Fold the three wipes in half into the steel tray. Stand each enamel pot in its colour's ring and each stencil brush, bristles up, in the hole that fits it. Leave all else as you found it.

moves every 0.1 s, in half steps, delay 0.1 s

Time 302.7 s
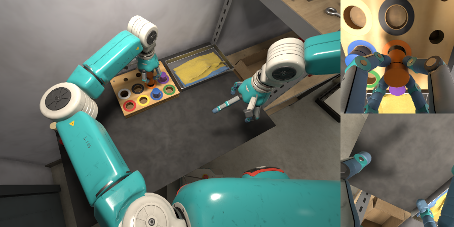C566 R563620312500600500472500596092t500447623i596500608m500552623r404500609e619528286 L481640354500600501405500532026t500519623i521500623m500480623r481500623e443591293

L499496498i486502494r514502494
Li486502494r514502494
L499500498i486502494r514502494
L499504496i486502494r514502494
L497506497i486502494r514502494
L497504499i486502494r514502494
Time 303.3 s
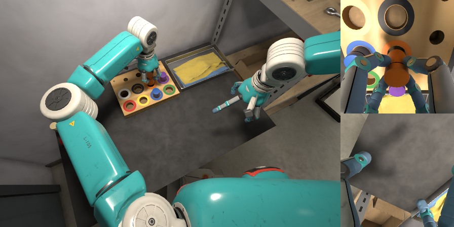C566 R563620312500600500472500596092t500447623i596500608m500552623r404500609e619528286 L481641354500600501405500532026t500519623i521500623m500480623r481500623e442592293

L499504498i486502494r514502494
L501504497i486502494r514502494
L501502497i486502494r514502494
L499500498i486503494r514503494
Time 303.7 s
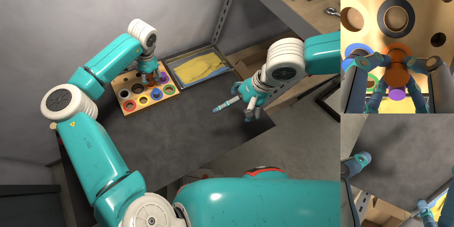C566 R563620312500600500472500596092t500447623i596500608m500552623r404500609e619528286 L481643354500600501405500531026t500519623i521500623m500480623r481500623e442592293

L500500500i486503494r514503494
L500502500i486503494r514503494
L501504497i486503494r514503494
L501506497i486503494r514503494
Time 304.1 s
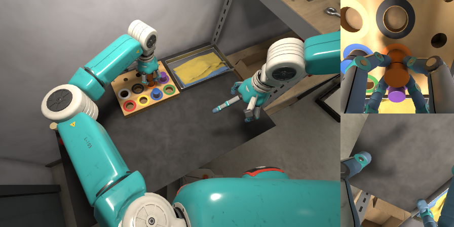C566 R563620312500600500472500596092t500447623i596500608m500552623r404500609e619528286 L481644354500600501405500532026t500519623i521500623m500480623r481500623e442593293

L501506497i486503494r514503494
L499506498i486503494m500511495r514503494
L499506498i486503494r514503494
L499506498i486503494r514503494
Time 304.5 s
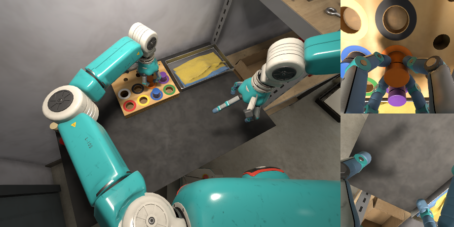C566 R563620312500600500472500596092t500447623i596500608m500552623r404500609e619528286 L481646354500600501405500532026t500519623i521500623m500480623r481500623e442594293

L501506497i486503494r514503494
L501504497i486503494r514503494
L499502498i486503494r514503494
L500500500i486503494r514503494
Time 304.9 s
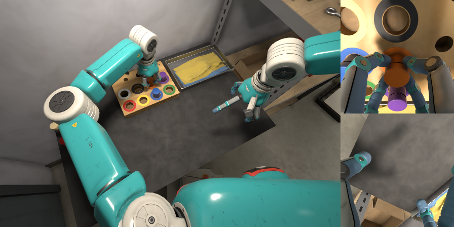C566 R563620312500600500472500596092t500447623i596500608m500552623r404500609e619528286 L481648354500600501405500532026t500519623i521500623m500480623r481500623e442595293

L500500500i486503494r514503494
L501500497i486503494r513503494
L501500497i486503494r513503494
L499500498i486503494r513503494
